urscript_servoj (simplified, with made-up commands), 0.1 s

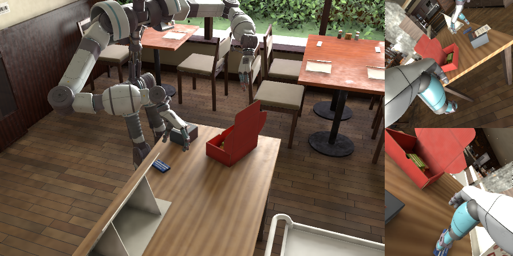R joints 39 56 -50 123 20 -74 43, 584 -265 110, 7 -24 -97, 98 18 3, 111, tips 21 -8 154, 29 124 154, 6 124 155. L joints 68 78 -73 118 87 -44 -28, 553 328 204, 12 7 -99, -49 87 0, 37, tips 21 -18 153, 22 -97 155, 9 -55 93. Torso joints 555. Base. Camera 1636 -1202 1111, -59 59 -54, 71 70 -1
right: servoj([0.6733, 0.9833, -0.8754, 2.1439, 0.3490, -1.2857, 0.7582])
right: rq_move(17)
right: set_thumb([0.021, -0.008, 0.154])
right: set_index([0.029, 0.124, 0.154])
right: set_middle([0.006, 0.124, 0.155])
left: servoj([1.1864, 1.3689, -1.2669, 2.0583, 1.5231, -0.7618, -0.4927])
left: rq_move(175)
left: set_thumb([0.021, -0.018, 0.153])
left: set_index([0.022, -0.097, 0.155])
left: set_middle([0.009, -0.055, 0.093])
set_torso([0.555])
set_base([0.000, 0.000, 0.0000])

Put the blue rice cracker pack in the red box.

right: servoj([0.6095, 0.9968, -0.8105, 2.1463, 0.3218, -1.3168, 0.7535])
left: servoj([1.1891, 1.3701, -1.2649, 2.0608, 1.5221, -0.7637, -0.4907])
left: set_thumb([0.021, -0.018, 0.154])
left: set_index([0.021, -0.097, 0.154])
set_torso([0.554])
set_base([0.000, 0.000, -0.0001])
